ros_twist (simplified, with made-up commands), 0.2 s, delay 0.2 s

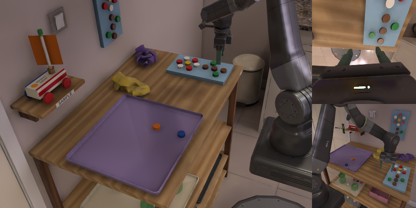R 432 -314 987, 0 0 -100, 16 -99 0, 70. Base. Camera 61 966 1750, 39 -69 -61, -89 -45 -6

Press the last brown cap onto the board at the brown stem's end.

twist: {linear: {x: -0.004, y: 0.102, z: 0.033}, angular: {x: 0.00, y: 0.00, z: 0.00}}
gripper: {position: 0.070}
cmd_vel: {linear: {x: 0.000, y: 0.000}, angular: {z: 0.00}}
